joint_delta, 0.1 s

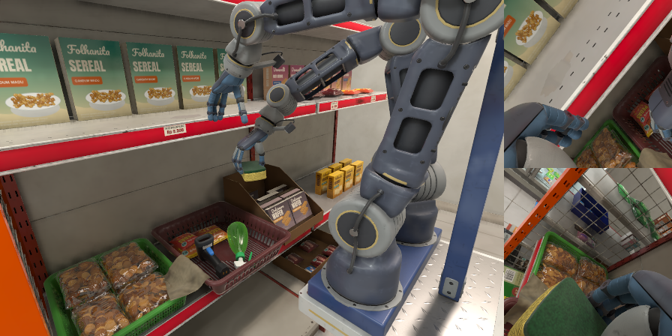R joints 34 9 65 120 27 28 -55, 554 115 1042, 0 0 -100, 46 89 0, 46, tips 13 8 105, 18 66 106, 3 66 105, -11 67 103. L joints 4 -21 -10 113 7 51 -18, 525 200 1200, 0 0 -100, -100 0 0, 81, tips 13 10 103, 18 -89 104, 3 -89 105, -11 -90 102. Torso joints 479. Camera 26 607 1281, 69 -65 -31, -69 -72 -4

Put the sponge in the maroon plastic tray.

R503500504500499499501485t499507500i500496500m500498500r500498500 L500501499500500500500500 T498
